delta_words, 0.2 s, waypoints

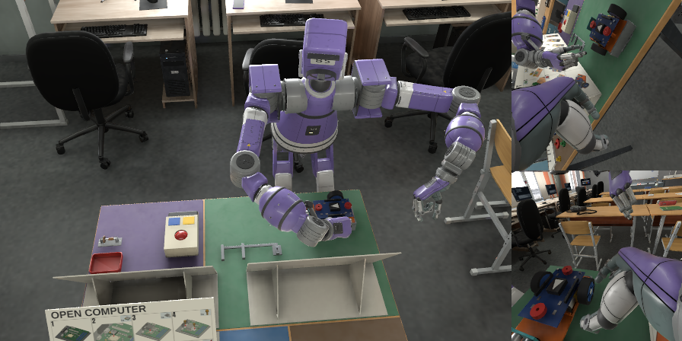R 252 1266 1026, -3 78 62, 100 -2 7, 40, tips 15 9 124, 18 83 125, 6 44 74, -10 40 66. L 543 1211 1010, 15 87 -47, 99 -16 3, 17, tips 15 -24 124, 15 -69 125, 7 -43 74, -10 -40 66. Base. Camera 1363, -1 70 71, 100 1 0

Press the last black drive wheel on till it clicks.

R left 2 up 14 near 8 tipnear 12 tipright 3 open 1t500499500i497502500m500500500r500500500 L right 0 close 1t500500500i500501499m500499500r500500500 B500500500
